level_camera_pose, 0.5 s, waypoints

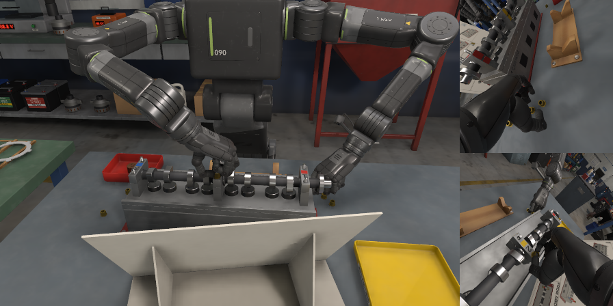R -37 422 614, -1 100 0, 98 1 18, 2, tips 18 34 106, 19 58 108, 7 44 63, -10 41 57, -21 41 51. L 251 562 736, 0 100 0, 92 0 39, 24, tips 17 -20 106, 17 -74 108, 6 -44 74, -10 -40 66, -21 -39 59. Base. Camera 582, -1 50 86, 100 2 0
R491606404499600500598501518002t500500500i500500500m500500500r500500500l500500500 L563641434500600500592500539024t500500500i500500500m500500500r500500500l500500500 B500500500

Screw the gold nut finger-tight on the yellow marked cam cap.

R490606404500600500584500446000t502516491i503482488m500501499r499501499 Lm499500500
